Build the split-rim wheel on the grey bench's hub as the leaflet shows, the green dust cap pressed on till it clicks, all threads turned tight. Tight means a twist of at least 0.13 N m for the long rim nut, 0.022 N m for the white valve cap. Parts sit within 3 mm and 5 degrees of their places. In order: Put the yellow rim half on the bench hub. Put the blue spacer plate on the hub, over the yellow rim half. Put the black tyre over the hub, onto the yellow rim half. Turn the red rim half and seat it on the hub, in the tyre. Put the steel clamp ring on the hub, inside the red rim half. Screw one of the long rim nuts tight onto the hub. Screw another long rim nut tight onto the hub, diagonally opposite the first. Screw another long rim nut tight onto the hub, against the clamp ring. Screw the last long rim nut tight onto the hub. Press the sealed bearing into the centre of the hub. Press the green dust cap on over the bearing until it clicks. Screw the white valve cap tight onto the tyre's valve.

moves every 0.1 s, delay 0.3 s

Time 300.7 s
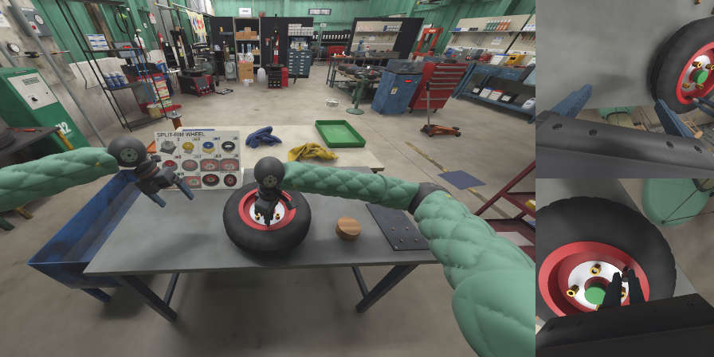C539 R501631350500600500446500416013e625600344 L420617360534594501594466498110e312566271

R502499500500561500500
R502499501500562500500
R502499501500562499500
R503499500500562499500
R503499499500550499500
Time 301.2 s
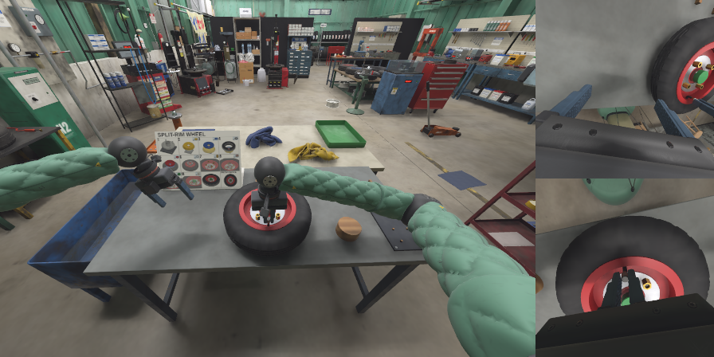C539 R501631350499600499400499504013e623610341 L420617361534594501594466498110e312566271

R503499499500528499500
R503499498500509499500
hold
R502499498
R502499498500505499500e501491505
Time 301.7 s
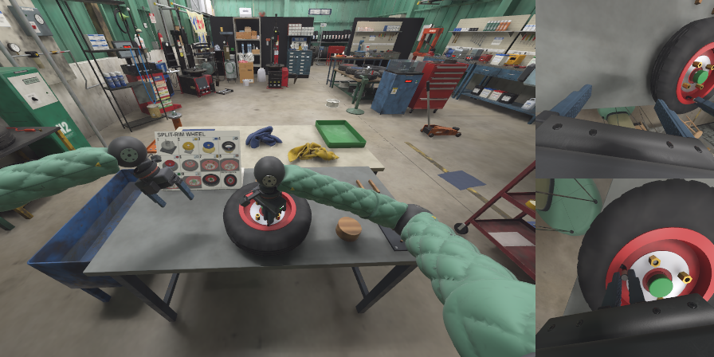C539 R501631350500600500432500574013e619618338 L420617360534594501594466498110e312566271

R502499498500518500500e507476510
R502499498500523500500e510471511
R503499498499516500500
hold
hold
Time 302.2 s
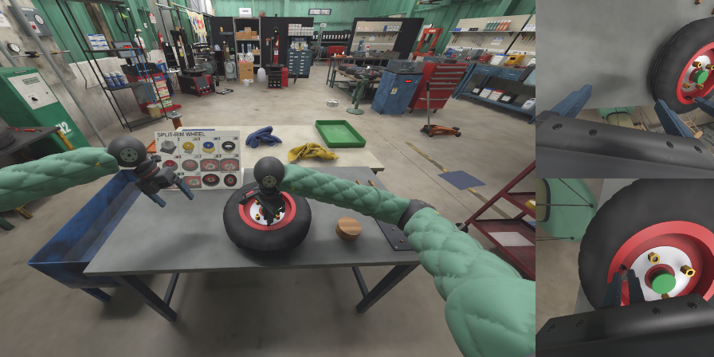C539 R501631350499600501445499584013e620614340 L420617360534594501594466498110e312566271

R502499498500499499500
R502499498500505499500e501489505
R502499498500518499505e506472510
R502499498500523500500e507467511
R502499498499515500500
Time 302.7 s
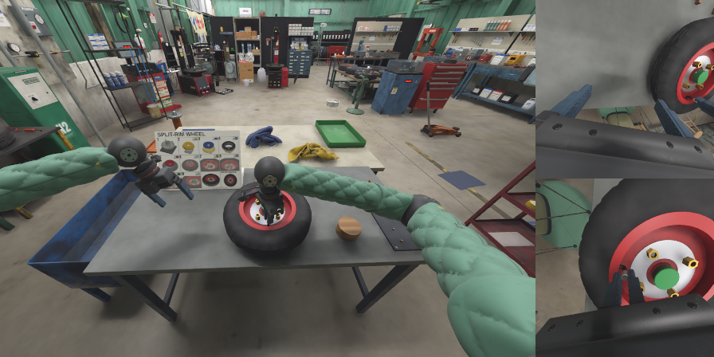C539 R501631350500600500453499588012e622610341 L420617360534594501594466498110e312566271

R502499498499505500500
hold
hold
hold
hold
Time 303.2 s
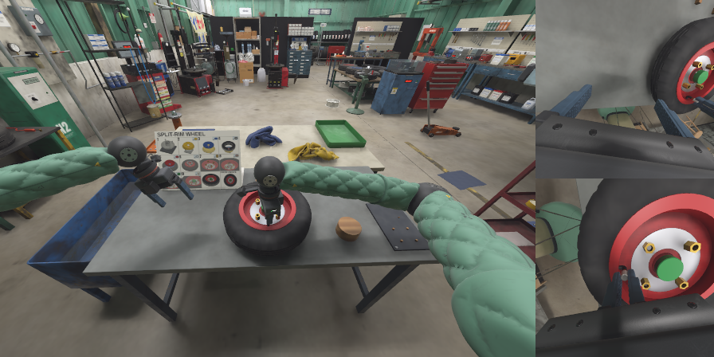C539 R501631350500600500475500597012e625600344 L420617360534594501594466498110e312566271

R502499498500499499510
R502499498500499499509
hold
hold
R501498500500490500500
R500498500500468500500
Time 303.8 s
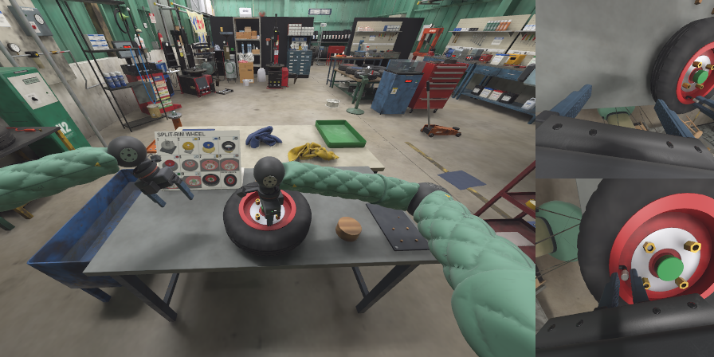C539 R501631350500600500475500597022e625600344 L420617360534594501594466498110e312566271

R500499499500449500500e502485505
R501499498500442500500
R502499499500441500500
R501499499499442500500
R501498499500441500500
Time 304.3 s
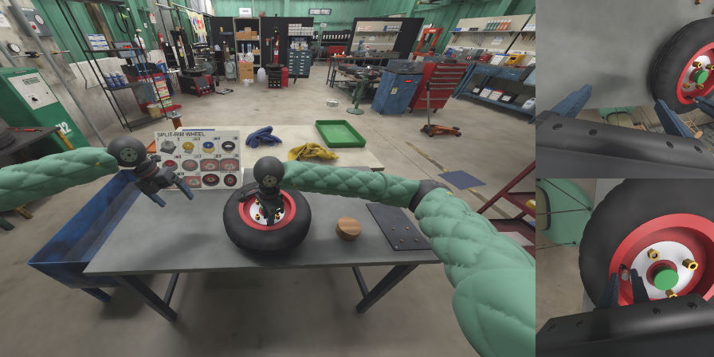C539 R501631350500600500441500580021e625597345 L420617360534594501594466498110e312566271

R501498499500440501500e500484504
R501499499500441500500
R501499500500441500500
R501499499500440500500
R501498499500442500500
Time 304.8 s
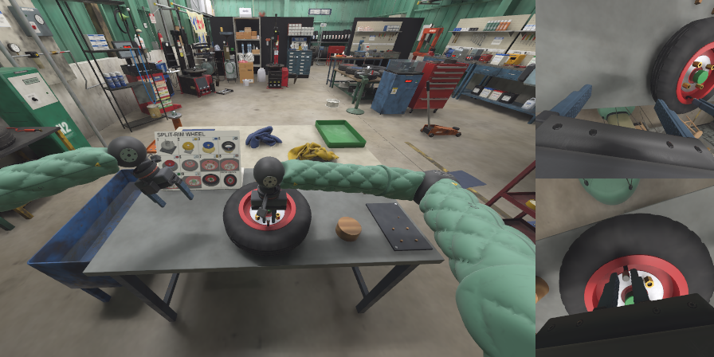C539 R501631350500600500401500489021e626589347 L420617360534594501594466498110e312566271

R501498498500441500500
R501498499500442500500e501488503
R501499499500441500495
R501499499500458500500
R501499499499480500495
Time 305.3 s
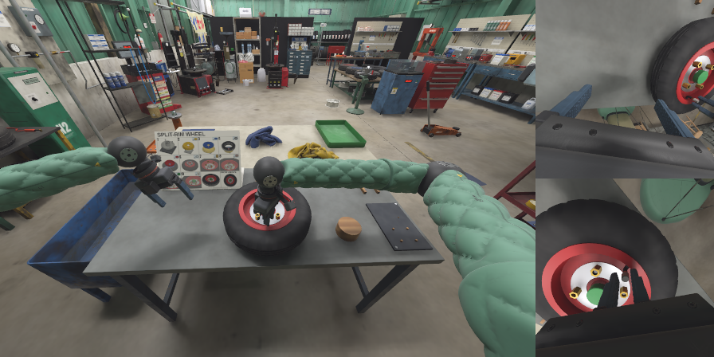C539 R501631350500600500458501409021e627583349 L420617360534594501594466498110e312566271

hold
R501499498500500500496
hold
hold
R501499498500516501500
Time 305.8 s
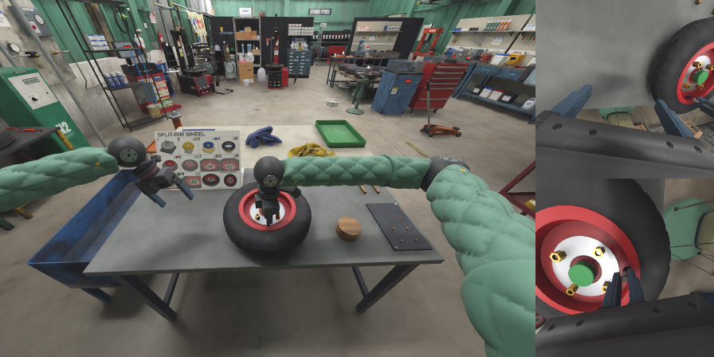C539 R501631350500600500516500401013e627579349 L420617360534594501594466498110e312566270

R501499498500539501500e498507499
R501499498500555500500
R501499499499559500500
R501499499500560500500
R501499499500560500500
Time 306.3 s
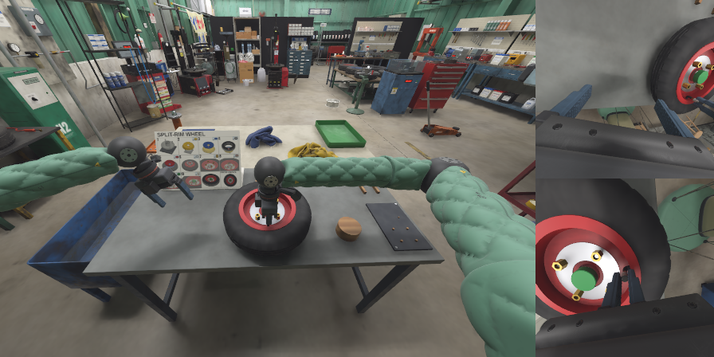C539 R501631350500600501492501400013e627580349 L420617360534594501594466498110e312566270

R501499500501560500500
R501499501500559500500e497513498
R502499501500559500500
R502499500500559500500
R503499500500560499500
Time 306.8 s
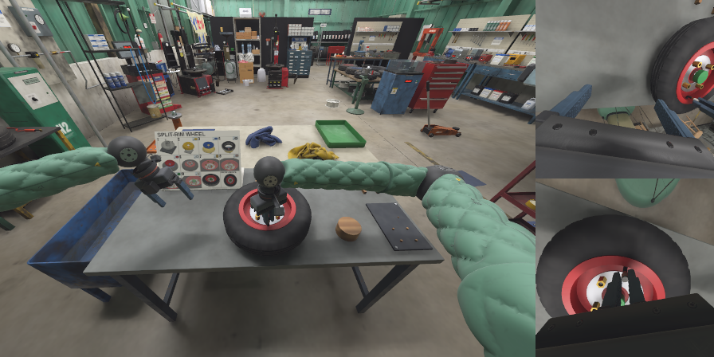C539 R501631350500600500410500455013e627587348 L420617360534594501594466498110e312566271

R503499500500560499500
R503499500500554499500e496512498
R503499499500533499500
R503500498500513499500
hold
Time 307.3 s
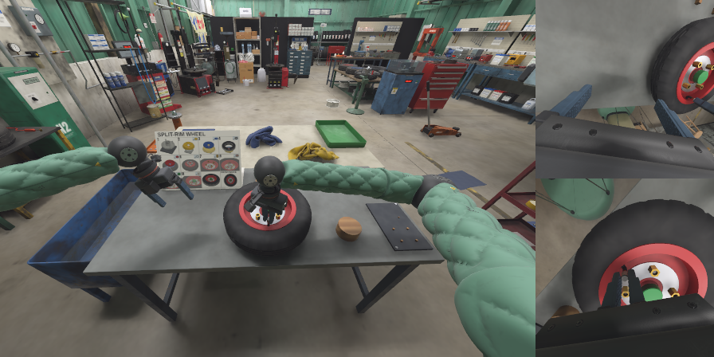C539 R501630350499600500417500555013e626595346 L420617360534594501594466498110e312566271

R502499498
R502499498500500500512
hold
hold
R501499499
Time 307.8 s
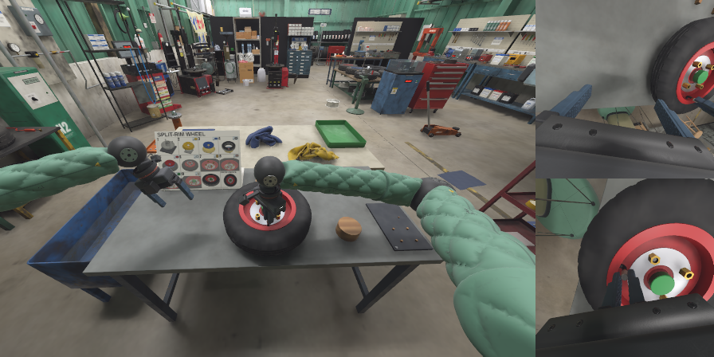C539 R501630350500600500437500577012e626596345 L420617360534594501594466498110e312566271

R500498499
R501492499
R503484500
R509476503501500500500e506480503
R517472506502500499500e515463503
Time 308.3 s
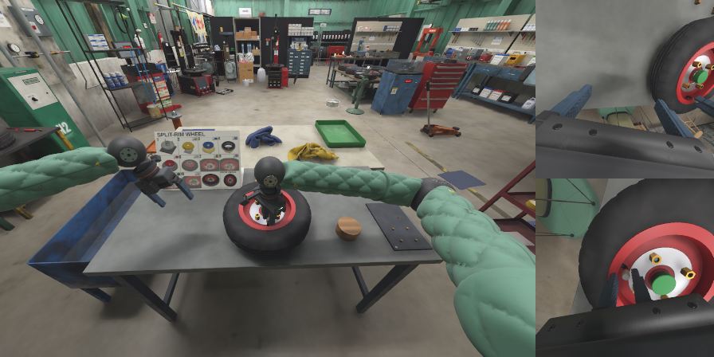C539 R501631350500600500437500577024e625596345 L420617360534594501594466498110e312566271

R528473510504500499500e526461496
R537478514505500500540
R544485516505500500540
R547489518505500499540
R545493518506500499540
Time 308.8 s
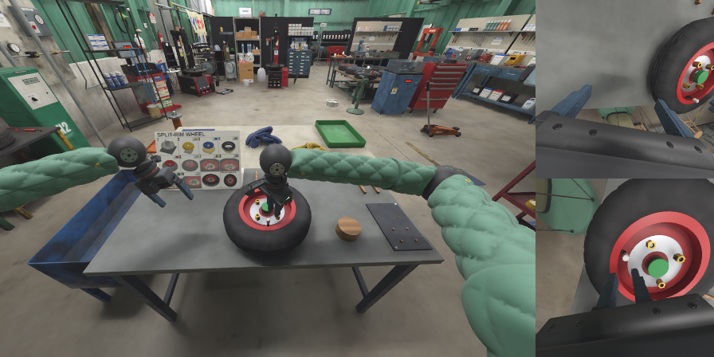C539 R508620352501600503437498577024e632584345 L420617360534594501594466498110e312566270

R543495517506500499537
R541497515505500499500
R541498515505500499500e530492472
R541499516505500500500e529490471
R541499516506500500500
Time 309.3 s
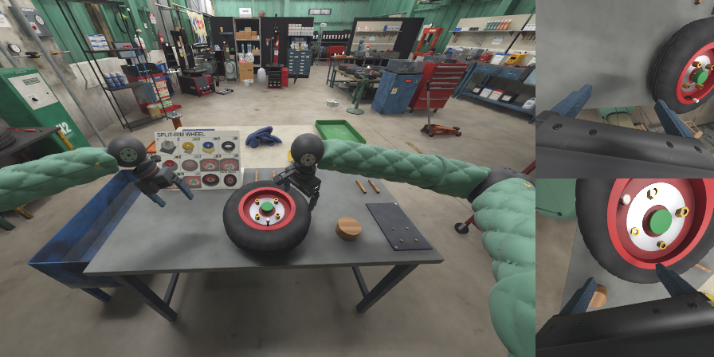C539 R529615362501599513437491577110e651577332 L420617360534594501594466498110e312566271

R541499516506500500500
R540498515505500499500
R540498515505500499500
R540498515505500499500
R538498515505500500500
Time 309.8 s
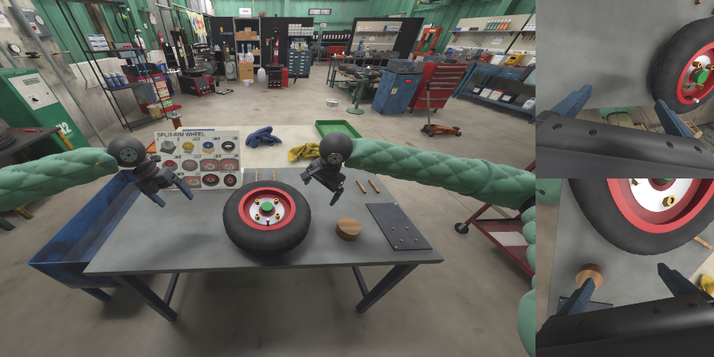C539 R550615370502598522436484575109e667573316 L420617360534594501594466498110e311566271

R536498514505500500500
R530499511504500500500e511494481
R521499507503500499500
R511498504
hold
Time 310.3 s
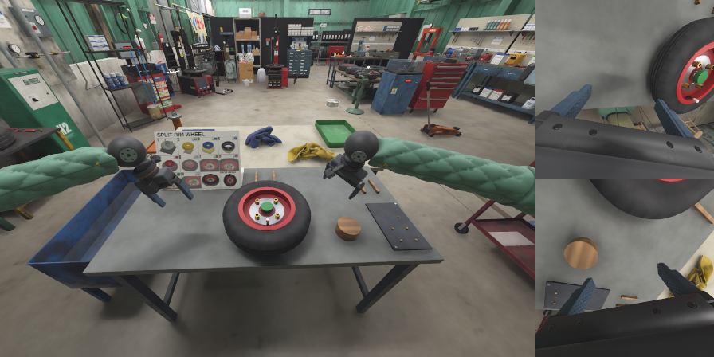C539 R569615378503595530436479574109e677570300 L420617361534594501594466498110e311566271

hold
R500499499
hold
hold
hold
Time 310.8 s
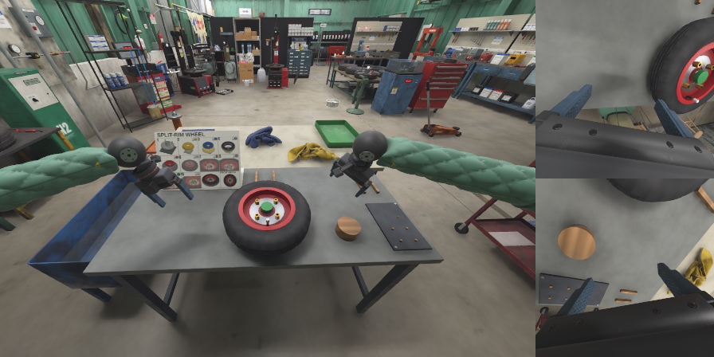C539 R575615381503595532436478573109e680569296 L420617361534594501594466498110e311566271

hold
hold
hold
hold
hold
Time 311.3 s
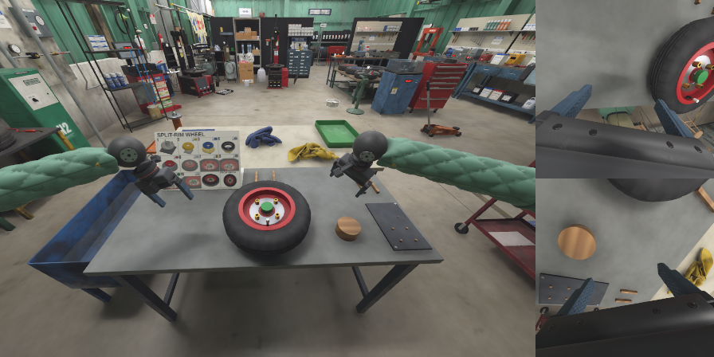C539 R575615381504595532436478573109e680569296 L420617361534594501594466498110e311566271

hold
hold
hold
hold
hold
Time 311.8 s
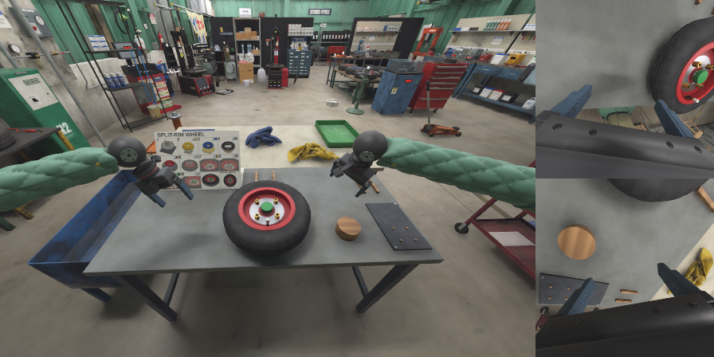C539 R575615381504595532436478573109e680569296 L420617361534594501594466498110e311566271

done
